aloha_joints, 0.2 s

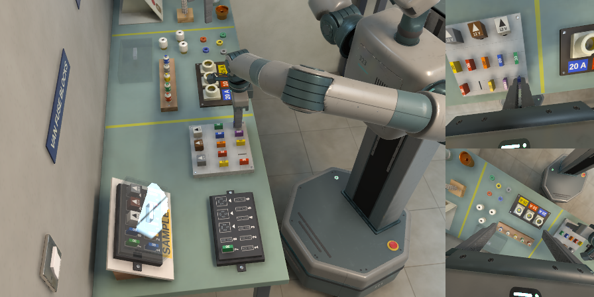R joints -3 116 18 103 119 -97 19, 437 -541 299, 0 0 -100, 0 100 0, 128. L joints 113 -18 -114 88 -64 62 73, 453 -228 44, 0 0 -100, -35 -94 0, 8. Torso joints 640. Camera 968 679 1174, -29 -57 -77, -89 46 -1
[1.974, -0.308, -1.990, 1.533, -1.111, 1.082, 1.280, 0.06, -0.047, 2.027, 0.313, 1.790, 2.075, -1.700, 0.336, 1.00, 0.640]

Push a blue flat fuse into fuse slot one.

[2.033, -0.244, -1.936, 1.556, -1.068, 1.141, 1.244, 0.00, -0.047, 2.028, 0.313, 1.791, 2.076, -1.700, 0.337, 1.00, 0.640]
